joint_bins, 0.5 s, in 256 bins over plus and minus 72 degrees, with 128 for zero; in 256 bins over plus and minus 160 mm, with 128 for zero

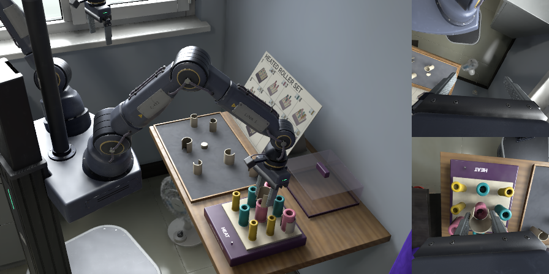R joints 31 31 -19 82 -11 61 -33, 356 -556 136, -16 2 -99, 13 99 0, 44. L joints -32 -15 -16 111 -23 90 19, 282 256 370, 0 0 -100, 0 100 0, 110. Torso joints 531. Base. Camera -458 -1268 1161, 51 62 -60, 78 -62 2

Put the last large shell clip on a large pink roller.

137 128 133 142 136 100 120 78 128 128 128 128 128 128 128 255 128 128 128 128
